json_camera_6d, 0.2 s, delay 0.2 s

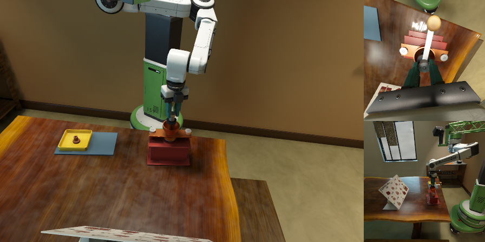R -38 -31 950, -11 78 61, 90 -18 39, 26. Base. Camera 800, 11 -78 -61
{"arm": {"position": [-0.038, -0.031, 0.950], "rotation": [-0.415, -0.596, 0.688, 0.903, -0.178, 0.391], "gripper": 0.026}, "base": [0.000, 0.000, 0.000]}

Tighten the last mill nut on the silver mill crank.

{"arm": {"position": [-0.038, -0.031, 0.950], "rotation": [0.436, -0.516, 0.737, 0.893, 0.348, -0.285], "gripper": 0.018}, "base": [0.000, 0.000, 0.000]}
